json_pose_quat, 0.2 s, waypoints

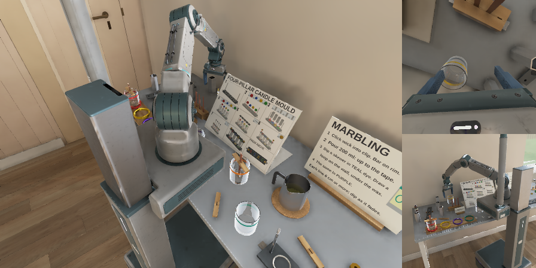R 601 322 128, 0 -1 -100, -31 95 0, 110. Base. Camera -290 -485 784, 52 55 -65, 71 -70 -2
{"arm": {"position": [0.601, 0.322, 0.128], "rotation": [0.002, 0.158, -0.987, 0.003], "gripper": 0.110}, "base": [0.000, 0.000, 0.000]}

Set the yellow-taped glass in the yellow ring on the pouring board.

{"arm": {"position": [0.632, 0.293, 0.121], "rotation": [0.002, 0.121, -0.993, 0.003]}}
